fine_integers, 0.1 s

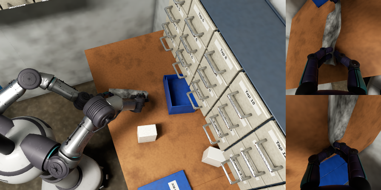R 449 -310 911, 56 3 -83, 69 54 48, 0, tips 0 -4 94, 8 5 96, -8 5 96. L 388 -172 910, 64 -43 -64, -77 -35 -53, 1, tips 0 6 94, 8 -6 96, -8 -7 96. Camera -27 -482 1983, 42 15 -90, 42 -91 4
44919,-30999,91054,12465,22906,4164,0,0,-361,9446,760,487,9583,-760,494,9596,38821,-17202,91037,-21572,17543,-13024,82,0,561,9444,760,-641,9574,-760,-661,9585

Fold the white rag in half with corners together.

42930,-32013,89113,12472,22924,4157,0,0,610,8936,760,-405,9171,-760,-406,9175,36726,-18141,89113,-21536,17548,-13428,53,0,282,9299,760,-331,9442,-760,-303,9449
